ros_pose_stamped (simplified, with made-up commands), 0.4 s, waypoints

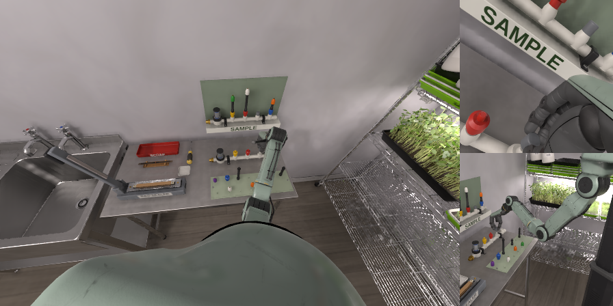R 742 117 100, 0 0 -100, 91 40 0, 12, tips 19 41 148, 31 73 150, 8 70 149, -13 52 68. Base. Head 25 51. Camera 99 32 818, 57 27 -78, 42 -91 0
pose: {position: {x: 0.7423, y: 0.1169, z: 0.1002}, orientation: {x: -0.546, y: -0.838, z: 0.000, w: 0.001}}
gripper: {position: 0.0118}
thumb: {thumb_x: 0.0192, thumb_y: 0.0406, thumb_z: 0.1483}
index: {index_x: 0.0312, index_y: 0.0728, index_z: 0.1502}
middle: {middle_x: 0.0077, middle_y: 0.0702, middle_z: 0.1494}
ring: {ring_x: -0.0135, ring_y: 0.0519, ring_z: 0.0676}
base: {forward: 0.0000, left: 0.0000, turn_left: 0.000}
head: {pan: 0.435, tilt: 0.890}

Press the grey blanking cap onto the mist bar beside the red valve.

pose: {position: {x: 0.7401, y: 0.1156, z: 0.0902}, orientation: {x: -0.546, y: -0.838, z: -0.001, w: 0.001}}
gripper: {position: 0.0001}
thumb: {thumb_x: 0.0242, thumb_y: 0.0755, thumb_z: 0.1323}
index: {index_x: 0.0278, index_y: 0.0537, index_z: 0.1420}
middle: {middle_x: 0.0068, middle_y: 0.0542, middle_z: 0.1415}
ring: {ring_x: -0.0135, ring_y: 0.0509, ring_z: 0.0686}
base: {forward: -0.0001, left: 0.0000, turn_left: 0.000}
head: {pan: 0.433, tilt: 0.890}
